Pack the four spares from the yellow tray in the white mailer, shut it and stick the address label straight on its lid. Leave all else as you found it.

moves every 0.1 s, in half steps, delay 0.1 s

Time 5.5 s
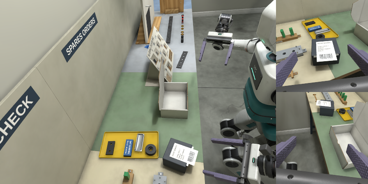C543 R584661462462558428413503549128e626685550 L546680336422544545546490588128e640713313

hold
R500496500 L500496500
R500484500e500484500 L500484500e500484500
R500470500e500470500 L500470500e501470502
R500458500e500458500 L500458500e500458500
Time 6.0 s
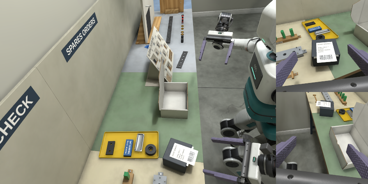C543 R584659462462558428413503549128e625683550 L546678336422544545546490588128e640712313

R500450500e496450500 L500450500e496452495
R500450500e496450500 L500450500e496452495
R500456500e498458501 L500456500e499458498
R500460500e500462500 L500460500e500460500
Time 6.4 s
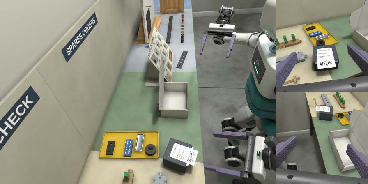C543 R584647463462558428413503549128e625671550 L546666336422544545546490588128e639699312

R500462500e500462500 L500462500e501462502
R500460500e500460500 L500460500e500460500
R500460500e500460500 L500460500e500460500
R500462500e500460500 L500460500e500460500
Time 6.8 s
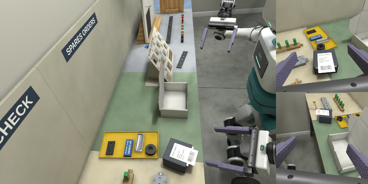C543 R584639463462558428413503549128e625664550 L546658336422544545546490588128e639693312

R500464500e502464499 L500464500e501462502
R500468500e504468500 L500470500e504466505
R500480500e507478502 L500480500e507476508
hold
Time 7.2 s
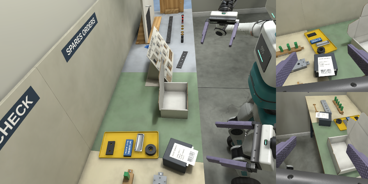C543 R584632463462558428413503549128e625656550 L546651336422544545546490588128e640685312

hold
hold
hold
hold
B501500503
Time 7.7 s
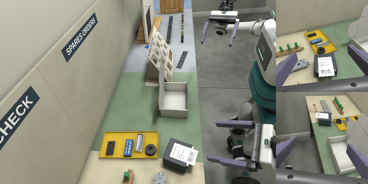C543 R584632463462558428413503549128e626655550 L546651336422544545546490588128e640683313

B504500513
B510500529
R499500498 L499500498 B515501545
R497500497 B519501558
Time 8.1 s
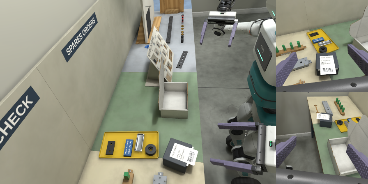C543 R581632460464558426411503545128e619655549 L548650332420544542542490590128e643683313

L501502497 B522501565
L501500497 B522501567
B521501563
B518501555
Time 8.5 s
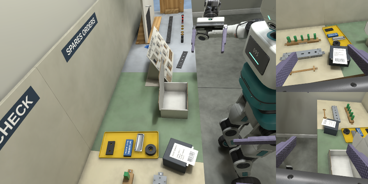C543 R565632442481558421403503525128e580655536 L561650310413544524522490597128e659683312

B514501543
B509501527
L499500503 B504500509
R501498504 B506500489
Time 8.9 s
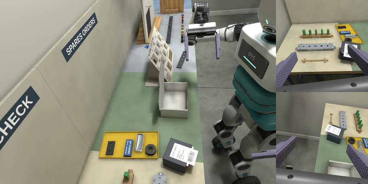C543 R559632431490558419401503514128e566655528 L570651300411544514511490599128e665683313

B513499470
L494500502 B523499454
B529499443
R498502501 L494500502 B532499438
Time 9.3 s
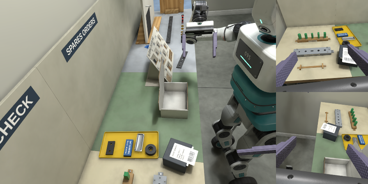C543 R555631439483558420403503522128e570655534 L555650306412543521519490598128e651683311

R501500502 B531498440
B527498447
B520499461
B511500478
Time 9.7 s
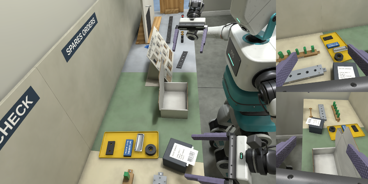C543 R544632457468558425409503541128e578655548 L517651327418544538537490592128e611683313

L505500496
R503500497 L507498495
R501500497
hold
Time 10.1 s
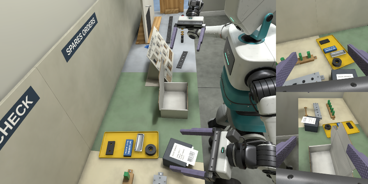C543 R543632459467558425410503543128e579655549 L514650329419544539539490591128e609683313

L498502501
hold
hold
R499500509500502500460 L494508502500500500460
